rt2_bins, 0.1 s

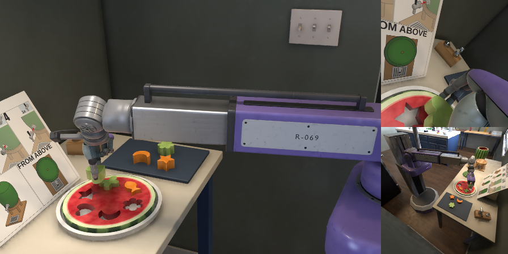R 746 193 98, 1 0 -100, 69 -73 0, 45, tips 15 16 122, 23 77 123, 6 75 123, -8 29 67, -17 31 59. Base. Camera 40 841 638, 48 -77 -42, -85 -52 -2

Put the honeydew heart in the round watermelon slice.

0 124 140 128 128 128 104 172 128 128 128 128 128 128 128 128 128 128 128 128 128 128 128 128 128 128
